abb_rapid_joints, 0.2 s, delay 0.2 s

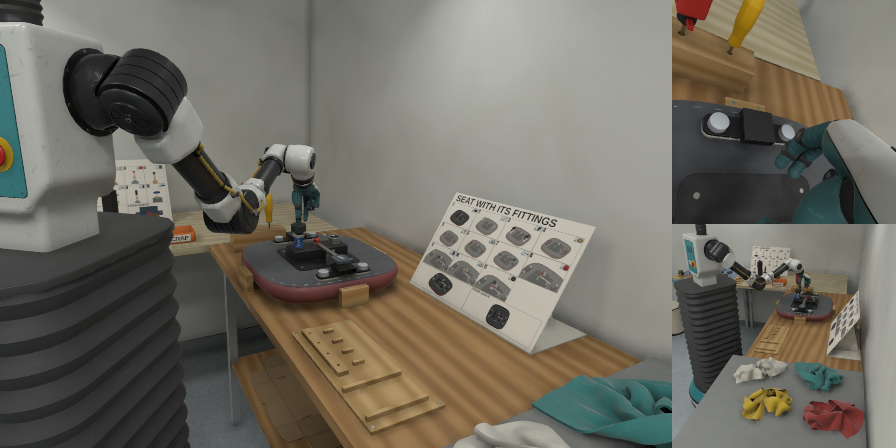R joints 42 3 71 8 -76 -8, 649 -238 147, 0 0 -100, 99 13 0, 47, tips 18 20 124, 24 81 125, 6 81 125, -10 41 66, -21 39 60. Torso joints 399. Base. Camera -567 -588 473, 95 19 -26, 20 -98 2
MoveAbsJ [41.8,2.9,71.2,7.7,-75.7,-8.1], vmax, fine, tool0;
g_MoveTo 46.5;
Set_thumb [17.7,19.9,123.8];
Set_index [24.0,81.5,125.4];
Set_middle [5.9,81.5,125.4];
Set_ring [-9.8,40.6,65.7];
Set_little [-21.3,39.3,59.6];
Set_torso [398.7];
Set_base [0.0,0.0,0.0];

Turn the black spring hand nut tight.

MoveAbsJ [38.6,6.7,76.6,11.5,-78.0,-8.7], vmax, fine, tool0;
g_MoveTo 59.1;
Set_thumb [14.0,7.0,124.6];
Set_index [24.0,82.2,125.4];
Set_middle [5.8,82.2,125.4];
Set_ring [-9.8,40.6,65.2];
Set_little [-21.1,39.3,59.6];
Set_base [0.0,0.1,0.0];
